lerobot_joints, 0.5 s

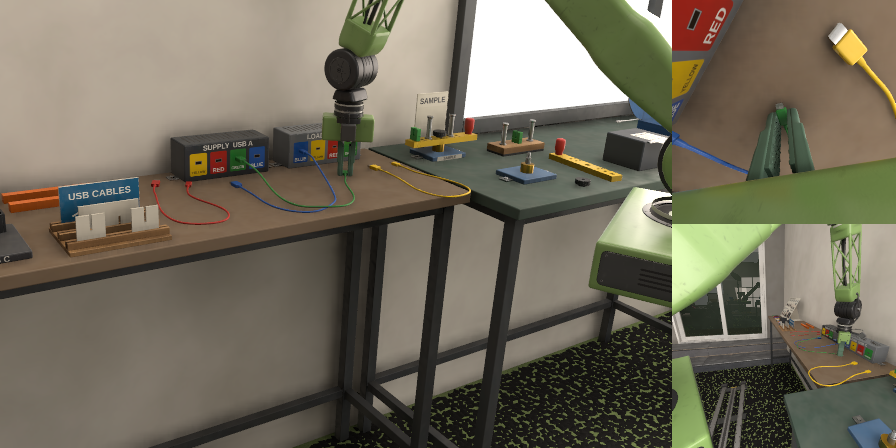R joints 5 44 115 0 21 55, 775 -65 -4, 0 0 -100, -86 -50 0, 11. Torso joints 653. Base. Camera 24 1379 490, 44 -83 -35, -87 -49 5
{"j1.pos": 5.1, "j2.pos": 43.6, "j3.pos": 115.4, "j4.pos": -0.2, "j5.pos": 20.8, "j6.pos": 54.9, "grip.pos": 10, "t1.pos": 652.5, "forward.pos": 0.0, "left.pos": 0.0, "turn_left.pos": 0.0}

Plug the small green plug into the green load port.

{"j1.pos": 6.3, "j2.pos": 41.7, "j3.pos": 114.5, "j4.pos": -0.2, "j5.pos": 23.7, "j6.pos": 46.1, "grip.pos": 0, "t1.pos": 652.5, "forward.pos": 0.0, "left.pos": 0.0, "turn_left.pos": 0.0}
